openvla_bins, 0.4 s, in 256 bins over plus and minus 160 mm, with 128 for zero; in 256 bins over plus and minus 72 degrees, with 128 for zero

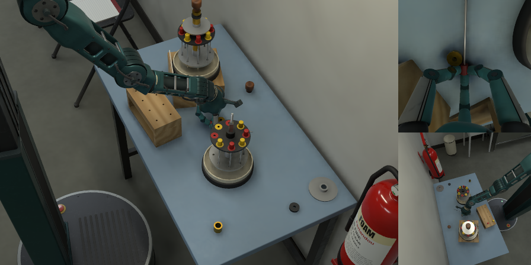R 39 -36 1921, -1 62 79, -66 59 -47, 9, tips 0 -16 152, 12 7 152, -7 4 151. Base. Camera 1503, 1 -62 -79

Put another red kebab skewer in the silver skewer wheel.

128 122 120 128 128 128 0 128 126 129 131 129 130 124 130 130 128 128 128
